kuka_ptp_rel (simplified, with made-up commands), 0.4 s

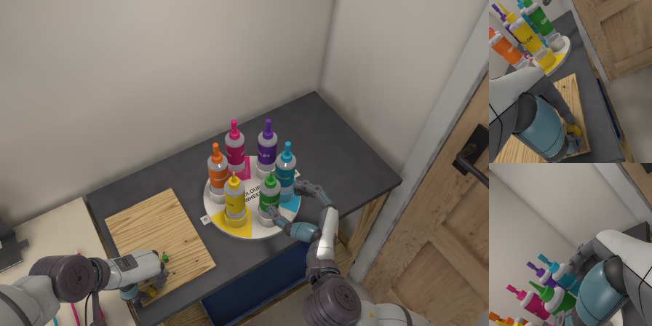R joints 23 16 -50 126 -56 -70 142, 579 45 962, 83 51 -20, 52 -85 0, 63, tips 21 16 153, 34 99 154, 9 99 154. L joints 112 86 -124 117 103 -30 -44, 486 379 837, -1 -1 -100, -52 85 0, 10, tips 22 -37 153, 23 -80 155, 9 -54 93. Torso joints 494. Base. Camera 129 215 1757, 58 -10 -81, -18 -98 -1

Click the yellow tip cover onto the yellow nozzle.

R: GRIP(62.8)
L: PTP_REL {A1 -0.34, A2 -0.20, A3 -0.05, A4 -0.17, A5 0.05, A6 0.37, A7 -0.17}
L: GRIP(8.3)
L: SET_thumb({thumb_x 0.0, thumb_y -1.4, thumb_z -0.1})
L: SET_index({index_x 0.0, index_y 3.2, index_z 0.0})
